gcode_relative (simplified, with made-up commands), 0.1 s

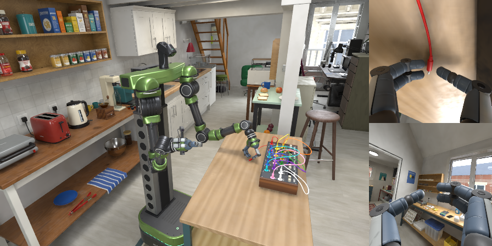R 508 -450 451, 69 -52 50, -68 -70 22, 21, tips 0 -20 130, 12 19 130, -12 18 131. L 569 234 18, -1 -15 -99, 94 -34 5, 20, tips 0 19 129, 12 -18 131, -12 -18 130. Base. Camera 936 -1119 877, -52 76 -39, 84 54 -5

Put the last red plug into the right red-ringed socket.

T1 G91 G1 X0.0 Y0.0 Z0.0 A0.0 B0.0 C0.0 S20.9
T2 G91 G1 X0.4 Y-0.3 Z-2.3 A0.0 B0.0 C0.0 S20.6
